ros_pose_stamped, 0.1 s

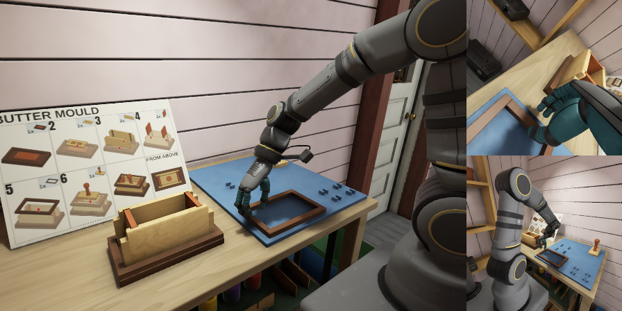R 373 121 55, 0 -12 -99, 0 99 -12, 25, tips 12 20 104, 18 58 105, 3 58 105. Base. Camera -24 450 382, 78 -52 -35, -56 -83 0
pose: {position: {x: 0.3733, y: 0.1213, z: 0.0547}, orientation: {x: 0.002, y: 0.998, z: -0.059, w: 0.001}}
gripper: {position: 0.0251}
thumb: {thumb_x: 0.0125, thumb_y: 0.0205, thumb_z: 0.1042}
index: {index_x: 0.0178, index_y: 0.0582, index_z: 0.1053}
middle: {middle_x: 0.0033, middle_y: 0.0582, middle_z: 0.1052}
base: {forward: 0.0000, left: 0.0000, turn_left: 0.000}

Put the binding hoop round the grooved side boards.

pose: {position: {x: 0.3729, y: 0.1219, z: 0.0504}, orientation: {x: 0.002, y: 0.998, z: -0.059, w: 0.001}}
gripper: {position: 0.0255}
thumb: {thumb_x: 0.0126, thumb_y: 0.0203, thumb_z: 0.1042}
index: {index_x: 0.0178, index_y: 0.0586, index_z: 0.1053}
middle: {middle_x: 0.0033, middle_y: 0.0585, middle_z: 0.1052}
base: {forward: 0.0001, left: -0.0001, turn_left: 0.000}
